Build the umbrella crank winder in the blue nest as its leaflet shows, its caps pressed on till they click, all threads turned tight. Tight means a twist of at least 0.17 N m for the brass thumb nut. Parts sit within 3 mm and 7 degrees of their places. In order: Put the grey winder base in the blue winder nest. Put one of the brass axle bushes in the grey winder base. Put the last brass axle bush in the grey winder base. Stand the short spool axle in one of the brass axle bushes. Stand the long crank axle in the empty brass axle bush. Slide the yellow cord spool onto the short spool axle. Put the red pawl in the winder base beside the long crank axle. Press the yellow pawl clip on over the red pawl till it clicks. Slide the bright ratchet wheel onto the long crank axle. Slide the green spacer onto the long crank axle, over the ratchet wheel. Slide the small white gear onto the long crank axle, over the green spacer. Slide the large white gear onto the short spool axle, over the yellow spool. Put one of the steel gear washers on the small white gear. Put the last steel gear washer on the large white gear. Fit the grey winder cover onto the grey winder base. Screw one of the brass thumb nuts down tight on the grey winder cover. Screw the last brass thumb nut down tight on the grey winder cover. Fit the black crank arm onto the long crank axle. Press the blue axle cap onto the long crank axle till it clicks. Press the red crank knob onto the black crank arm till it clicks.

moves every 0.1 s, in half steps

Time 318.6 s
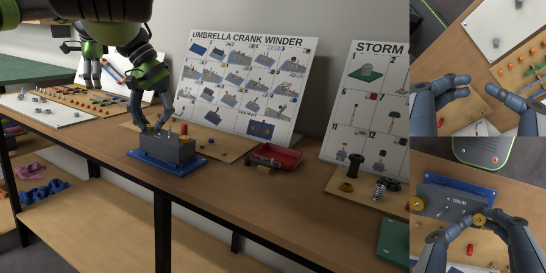C522 R469556411500600500404500526013t500485644i512514646m488516646e472487332 L420548461500600499481501598022t500520630i512481631m488481630e387491366

Rt500505498i500497499m500495498
R499498498500498500500t500500499i500500499m500499500
Rt500499500i500502500m500501500
R499498498500496500500t500498500i500503500m500503500
R501498497500470500500t500498500
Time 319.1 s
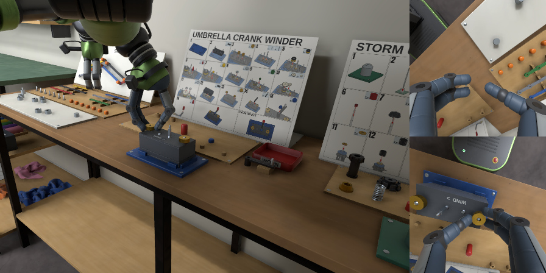C522 R469556411500600500403500525017t500482644i512516646m488517646e472487332 L420548461500600499481501598022t500520630i512481631m488481630e387491366

R499500498501424502500
R499500498501384502500
R499498498502364499500
R501498497502358499500
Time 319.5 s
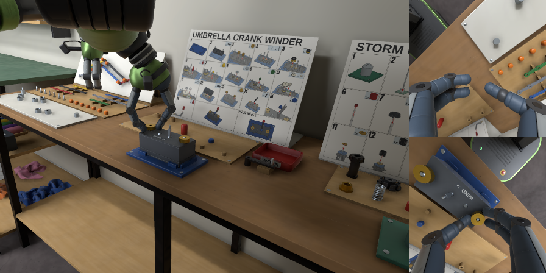C522 R469556411499600499405499469021t500480644i512517646m488519646e474489323 L420548461500600499481501598022t500520630i512481631m488481630e387491366

R502498499502356499500
R502498499503360501500
R500498500504368500500
R498498501505384502500t500502500
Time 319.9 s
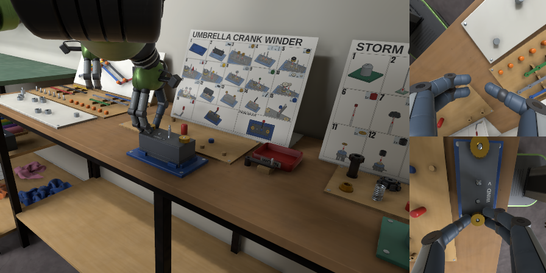C522 R469556411500600498460498408021t500480644i512517646m488519646e477491311 L420548461500600499481501598022t500520630i512481631m488481630e387491366

R499498503505422502500
R501498502504460500500t500502499
hold
Rt500500499
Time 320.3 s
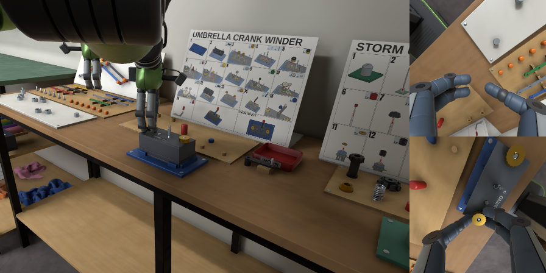C522 R469556411500600500494500400019t500482644i512517646m488519646e478491308 L420548461500600499481501598022t500520630i512481631m488481630e387491366

hold
Rt500496502i500499501m500497501
R499498498500502500500t500503500i500497500m500496499
Rt500514495i500489496m500488496
R499500498500504500500t500526488i500480492m500480491
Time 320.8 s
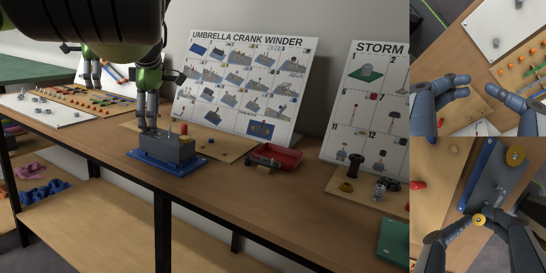C522 R469556411500600500494500400015t500484644i512515645m488516646e478491308 L420548461500600499481501598022t500520630i512481631m488481630e387491366

R499500498500508500500
R499498498501522502500t500519491i500484494m500482493
R499498498500542500500t500518492i500486494
R498498496500572500500i500487495
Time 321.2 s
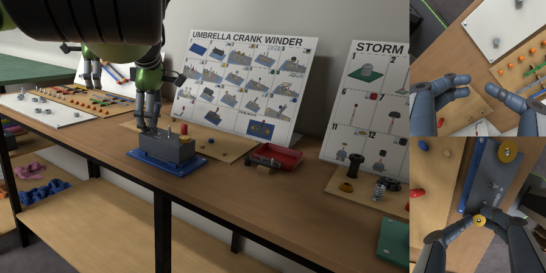C522 R469556411500600500477500403013t500485643i512513645m488516646e478491309 L420548461500600499481501598022t500520630i512481631m488481630e387491366

R499498498500600500500t500517493i500488495m500483494
R499498498500620500500
R500498500502630499500t500516493
R499498498501632497500i500489496m500484494
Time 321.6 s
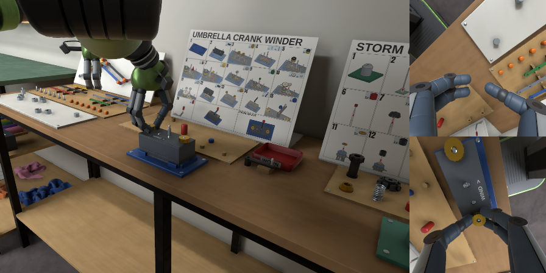C522 R469556411499600500420499440013t500484643i512513645m488516646e476491315 L420548461500600499481501598022t500520630i512481631m488481630e387491366

R499498498501634497500t500515494m500485494
R499498498499634498500i500490496
R500498500499628498500t500514494m500486494
R502496499499592498500
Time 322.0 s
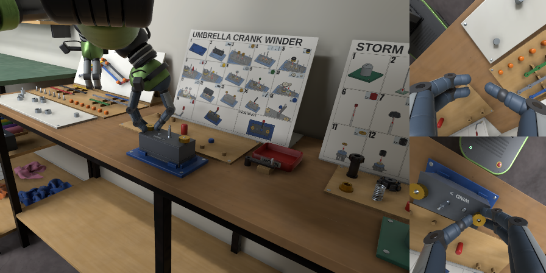C522 R469556411499600501401499513013t500484643i512513645m488516646e473488328 L420548461500600499481501598022t500520630i512481631m488481630e387491366

R502496499499550498500t500514495
hold
hold
Ri500491497m500486495
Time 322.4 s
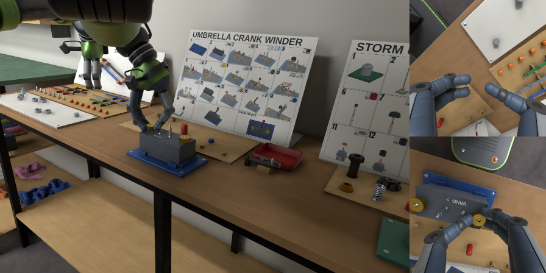C522 R469556411500600501404500526013t500484644i512513645m488516646e472487332 L420548461500600499481501598022t500520630i512481631m488481630e387491366

Rt500513495i500492497m500487495
Rt500512495
Rt500511495i500493497m500488495
R501500497t500510496
hold
Rt500511496
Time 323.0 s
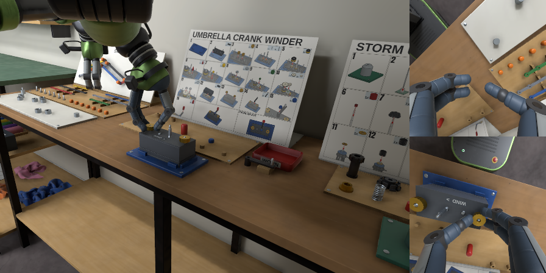C522 R469556411500600501404500526014t500484644i512513645m488516646e472487332 L420548461500600499481501598022t500520630i512481631m488481630e387491366

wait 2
Rt500506498i500495499m500493498
R504498498500498500500t500501500i500499500m500499500
R504498498500496500500t500499500i500501500m500501500
R502500499500488500500t500497500i500502500m500502500
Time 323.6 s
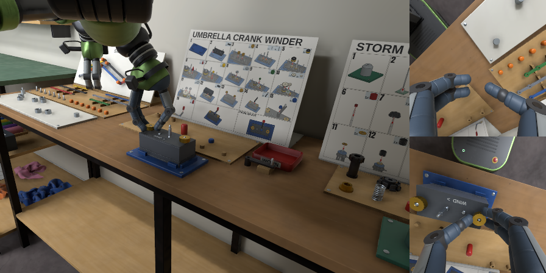C522 R469556411500600500403500525016t500483644i512515646m488518647e472487332 L420548461500600499481501598022t500520630i512481631m488481630e387491366

R502500499500448500500
R500500500500404500500
R499500498500372500500i500500499
R500500496502358499500t500501500i500499499
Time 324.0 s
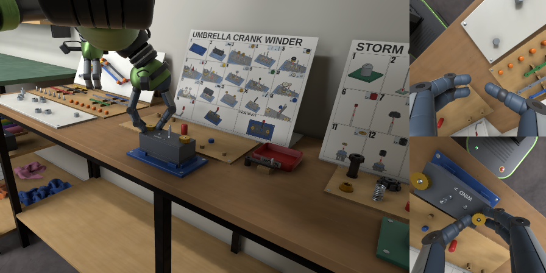C522 R469557411499600499402499480020t500481644i512517646m488519646e474489325 L420548461500600499481501598022t500520630i512481631m488481630e387491366

R501498497502354499500
R501498497502356499500
R500498500504364500500
R505500496504374498500
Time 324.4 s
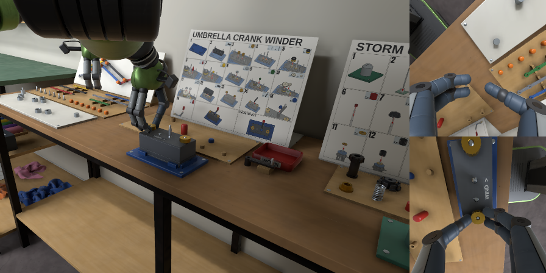C522 R469556411500600498452498413019t500481644i512517645m488518646e477491312 L420548461500600499481501598022t500520630i512481631m488481630e387491366

R502498499504402500500t500501500m500501500
R500498500504442500500t500502499
hold
hold
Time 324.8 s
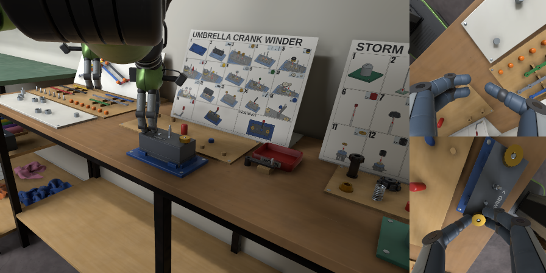C522 R469556411500600500493500400019t500482644i512516645m488519646e478491308 L420548461500600499481501598022t500520630i512481631m488481630e387491366

R499498498501498502500
hold
hold
hold
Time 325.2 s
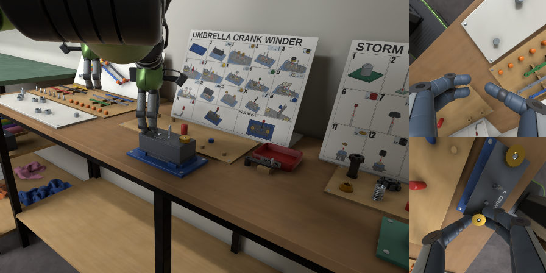C522 R469556411499600500494500400019t500482644i512516645m488519646e478491308 L420548461500600499481501598022t500520630i512481631m488481630e387491366

R499500498500502500500t500501500m500497499
Rt500510497i500492498m500490497
R499498498499504498500t500511497m500490497
R498498496500506500500t500510497
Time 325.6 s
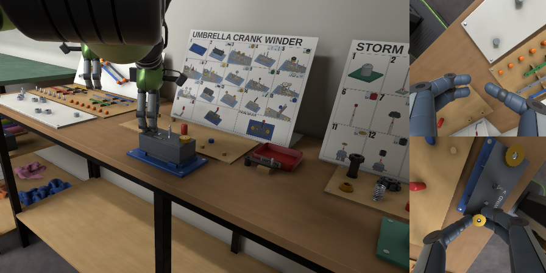C522 R469556411500600500492500400014t500484644i512514645m488516645e478491308 L420548461500600499481501598022t500520630i512481631m488481630e387491366

R498498496500522500500t500512495i500492497m500490497
R498498496500542500500t500514494i500490497m500487496
R499500498500572500500t500516493i500489496m500486495
R499500498500600500500t500518492i500487495m500483494
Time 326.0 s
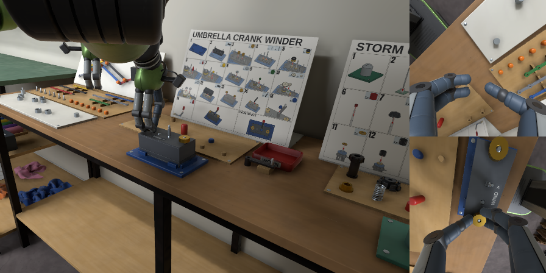C522 R469556411499600499464499407013t500485643i512512645m488516646e478491309 L420548461500600499481501598022t500520630i512481631m488481630e387491366

R499500498500620500500t500520491m500482493
R499498498502628499500i500488495
R500498500501632497500t500518492i500490496
R500498500499634498500t500517493i500491497m500483494
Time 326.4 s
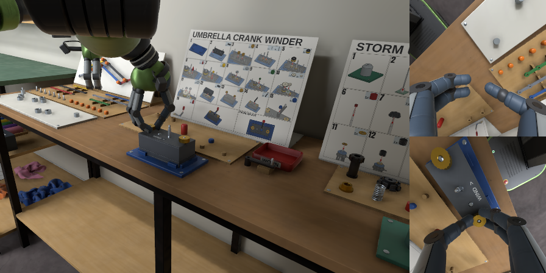C522 R470557410499600500410499457011t500485643i512510644m488516646e475490318 L420548461500600499481501598022t500520630i512481631m488481630e387491366

R500498500499634498500t500516493i500493497m500484494
R500498500499628498500t500515494m500485494
R500496500498592496500t500513495i500494498m500485495
R500496500498550496500i500495498m500486495
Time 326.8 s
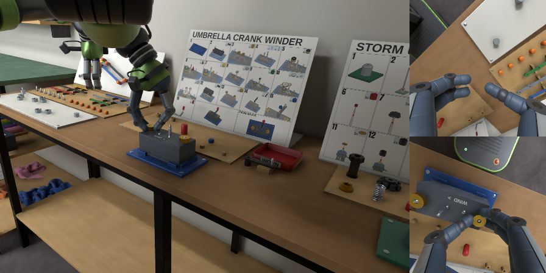C522 R469557410500600501402500522012t500485643i512511645m488517646e472488330 L420548461500600499481501598022t500520630i512481631m488481630e387491366

Rt500512495
R502498499500506500500i500496498m500487495
Rt500511496
Rm500488496
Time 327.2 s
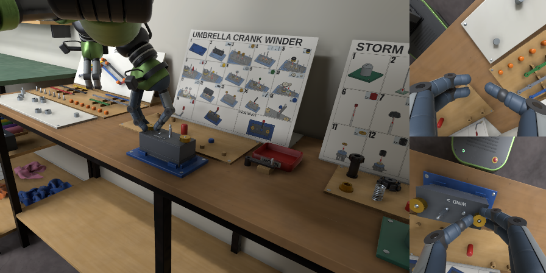C522 R469556410500600500404500527012t500485644i512511645m488517646e472487332 L420548461500600499481501598022t500520630i512481631m488481630e387491366

Rt500507498i500498500m500491497
R502500499500498500500t500503499i500499500m500497499
Rt500499500i500501500m500501500
R501500497500496500500t500498500i500502500m500502500
R499500498500492500500m500502500
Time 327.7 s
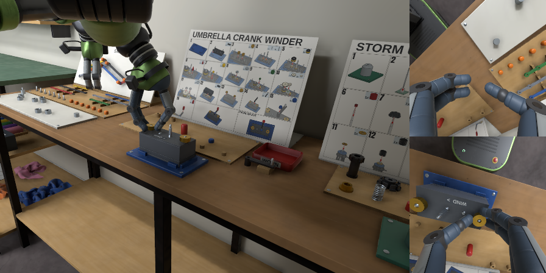C522 R470556410500600500403500525016t500483644i512513645m488519646e472487332 L420548461500600499481501598022t500520630i512481631m488481630e387491366

R500500500500454500500
R500500500500408500500i500501500
R500498500500372500500i500501500
R499498498502358499500
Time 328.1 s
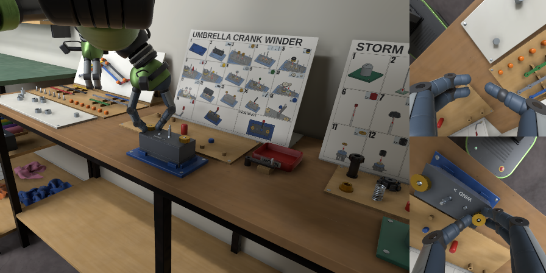C522 R469556411499600499402499481018t500482644i512515645m488520646e474489325 L420548461500600499481501598022t500520630i512481631m488481630e387491366

R501498497502356499500
R501498497503356501500t500500499
R500498500503364501500
R500498500504374500500
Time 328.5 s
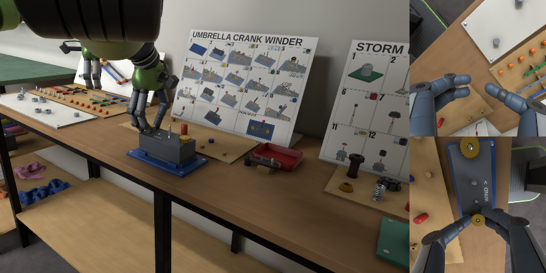C522 R469556411499600498450498413019t500481644i512515645m488520646e477491312 L420548461500600499481501598022t500520630i512481631m488481630e387491366

R498498501504398500500
R500498500504438500500
hold
Rt500502500
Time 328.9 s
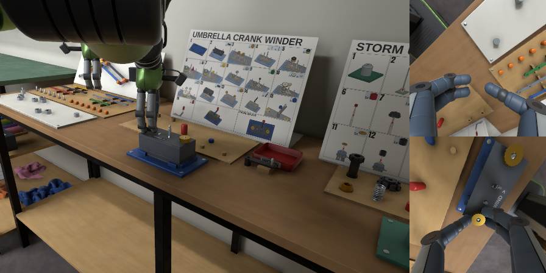C522 R469556411500600500494500400019t500481643i512515645m488520646e478491308 L420548461500600499481501598022t500520630i512481631m488481630e387491366

hold
hold
Rt500497501i500502501
R499500498500502500500t500505499i500496499m500494498
R499500498500504500500t500510497i500492498m500490497
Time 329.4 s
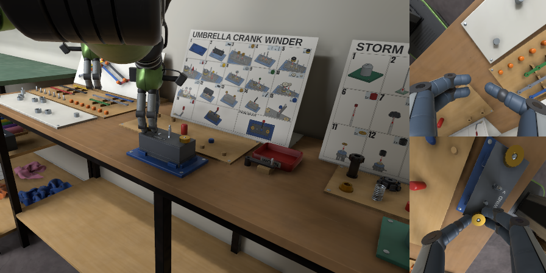C522 R469556411500600500493500400017t500482644i512515645m488517645e478491308 L420548461500600499481501598022t500520630i512481631m488481630e387491366

R499500498500508500500t500511496m500490497
R499498498500522500500t500511496i500491497m500491497
R498498496500542500500t500513495i500490497m500490497
R498498496500572500500t500515494i500489496m500488496
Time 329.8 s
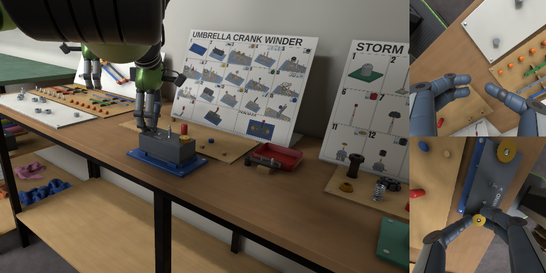C522 R469556411500600500477500403013t500483643i512512645m488515645e478491309 L420548461500600499481501598022t500520630i512481631m488481630e387491366

R500500496500600500500t500518492i500487495m500486495
R501500497500618500500t500519491i500486494m500485494
R502500499502628499500t500520491i500485494m500484494
R500498500501632497500i500486494
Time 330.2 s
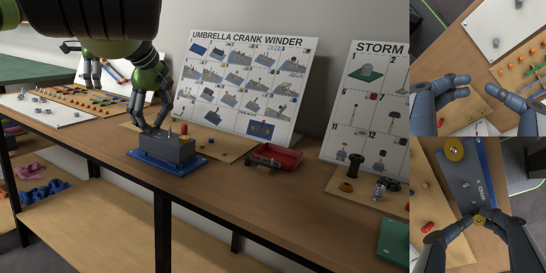C522 R470557411499600500420499440012t500484643i512511645m488515645e476491315 L420548461500600499481501598022t500520630i512481631m488481630e387491366

R499498498499634498500t500518492i500487494m500485494
R499498498499634498500t500517493i500488495m500485495
R499498498499628498500m500486495
R502496499499592498500t500516493i500489495
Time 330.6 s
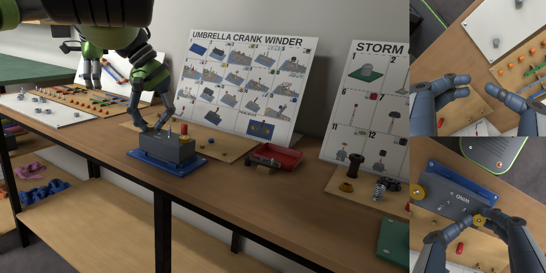C522 R469557410499600501401499513012t500484643i512511645m488515645e473488328 L420548461500600499481501598022t500520630i512481631m488481630e387491366

R502498499497550499500
hold
R501498497t500515494i500489496m500487495
hold
Rt500512495i500491496m500489496
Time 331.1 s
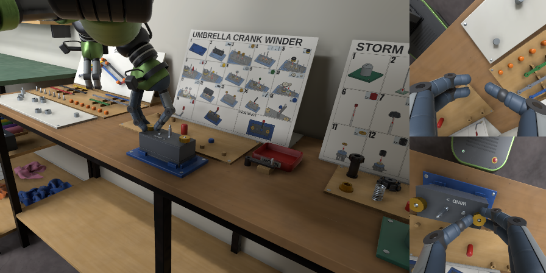C522 R469556410500600500404500527012t500484643i512512645m488515645e472487332 L420548461500600499481501598022t500520630i512481631m488481630e387491366

R501498497500498500500t500505499i500496499m500496499
Rt500499500i500501500m500501500
R501498497500496500500t500498500i500502500m500502500
R501500497500490500500
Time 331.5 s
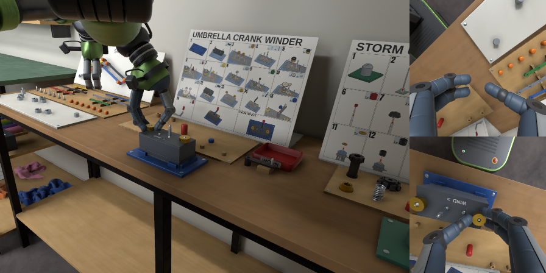C522 R469556410500600500403500526016t500482644i512514646m488517646e472487332 L420548461500600499481501598022t500520630i512481631m488481630e387491366

R500500500500454500500
R500500500502408499500
R500498500502374499500
R501498497502360499500i500499499
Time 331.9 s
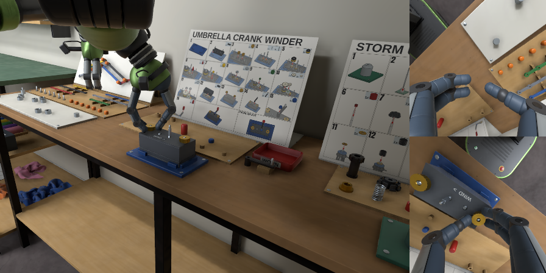C522 R469557411499600500402499482018t500482644i512515646m488518646e474489325 L420548461500600499481501598022t500520630i512481631m488481630e387491366

R501498497502356499500
R499498498502356499500
R498498501503362501500
R498498501503372501500
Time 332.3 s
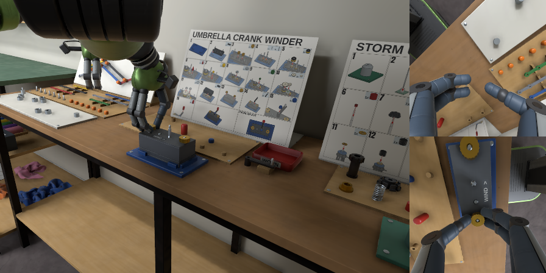C522 R469557411500600498450498413018t500481644i512514645m488518646e477491312 L420548461500600499481501598022t500520630i512481631m488481630e387491366

R499498503505398502500t500501499
R500498500504438500500
hold
Ri500499501
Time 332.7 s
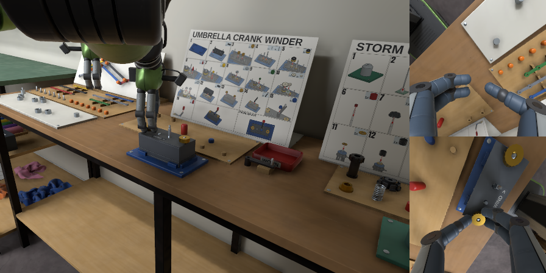C522 R469556411500600500494500400018t500481643i512514645m488518646e478491308 L420548461500600499481501598022t500520630i512481631m488481630e387491366

hold
hold
Rt500500503i500502501m500498501
R499498498500502500500
R499498498500504500500t500501502
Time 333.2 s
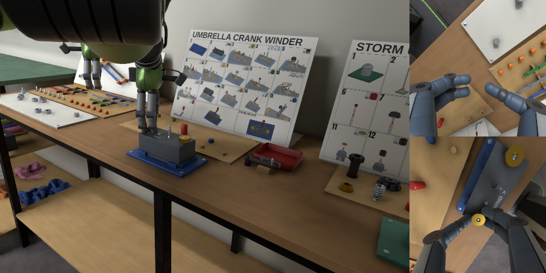C522 R469556411500600500493500400018t500481645i512515646m488517647e478491308 L420548461500600499481501598022t500520630i512481631m488481630e387491366

R499498498500508500500t500503499i500496499m500496499
R499500498501522502500t500511495i500489496m500490496
R501500497500542500500t500508496i500492497m500493497
R501500497500572500500t500506498i500494499m500495499
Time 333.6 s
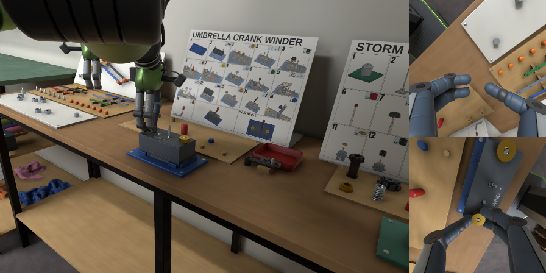C522 R469556411499600499477499403014t500483644i512513645m488515646e478491309 L420548461500600499481501598022t500520630i512481631m488481630e387491366

R501498497500600500500t500506498m500495499
R501498497502618499500t500507498i500494499
R502498499501628497500t500508497i500494498m500494498
R502498499501632497500t500507498i500495498m500495498
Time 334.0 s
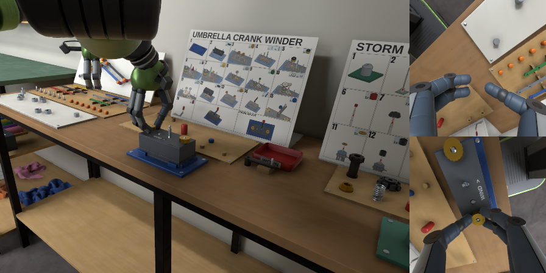C522 R469556411499600500420499440013t500483644i512512646m488514646e476491315 L420548461500600499481501598022t500520630i512481631m488481630e387491366

R500498500501632497500t500506498
R499498498500632500500t500505499i500496499m500496499
R501498497500626500500t500504499i500497499m500497499
R501498497499592498500
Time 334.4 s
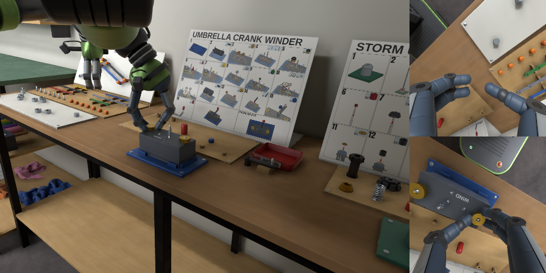C522 R469556411500600501401500513014t500483645i512513646m488515646e473488328 L420548461500600499481501598022t500520630i512481631m488481630e387491366

R501498497497550499500t500501500i500499500m500499500
Rt500499500
Rt500501500
Rt500501500i500498499m500499499
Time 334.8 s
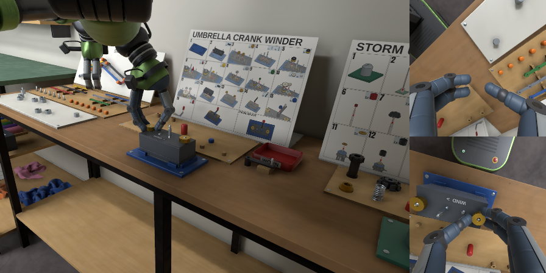C522 R469556410500600500404500527016t500482645i512514647m488516647e472487332 L420548461500600499481501598022t500520630i512481631m488481630e387491366

Rt500501500i500499499
R502500499500498500500t500499500i500499500m500499500
Ri500501500m500500501
R500500500500496500500t500497500i500502500m500502500
R499500498500490500500t500496500i500503500m500503500
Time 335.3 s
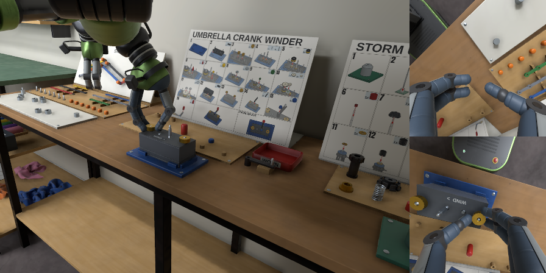C522 R469556411500600500403500526018t500481645i512515647m488517647e472487332 L420548461500600499481501598022t500520630i512481631m488481630e387491366

R499500498501452502500t500498500i500503500m500503500
R500500500501408502500i500503500
R501500497502374499500i500503500
R501500497502358499500m500501500
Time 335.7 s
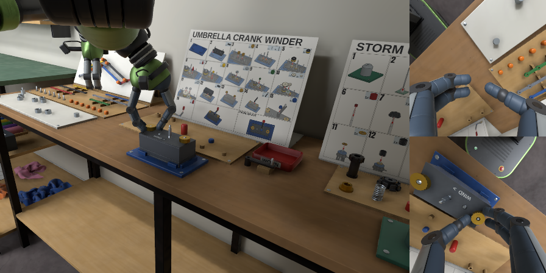C522 R469556411499600499402499482022t500479645i512518647m488520647e473489325 L420548461500600499481501598022t500520630i512481631m488481630e387491366

R501500497502354499500i500501500
R501500497503354501500
R500500500503362501500i500499500
R503500497504372498500
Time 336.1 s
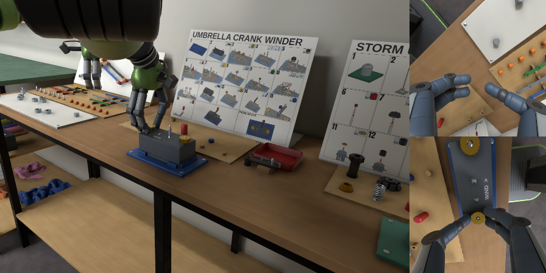C522 R469556411499600498450498413023t500479645i512519647m488520647e477491312 L420548461500600499481501598022t500520630i512481631m488481630e387491366

R502498499504398500500i500501500m500502500
R500498500504438500500i500501500
hold
Ri500502500
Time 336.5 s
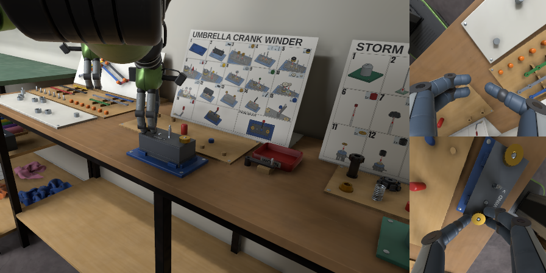C522 R469556411500600500493500400024t500479645i512519647m488521647e478491308 L420548461500600499481501598022t500520630i512481631m488481630e387491366

hold
hold
Ri500499500m500499500
R501500497500502500500t500507498i500493498m500493498
R501500497500504500500t500502501i500497500m500496500
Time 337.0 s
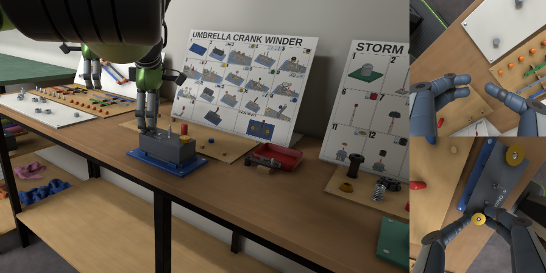C522 R469556411500600500493500400022t500480645i512519646m488520647e478491308 L420548461500600499481501598022t500520630i512481631m488481630e387491366

R499500498500506500500t500507498i500495498m500494498
R499500498500520500500t500516494i500488496m500487496
R501500497500542500500t500519491i500486494m500485494
R501498497500574500500t500511495i500492497m500492497
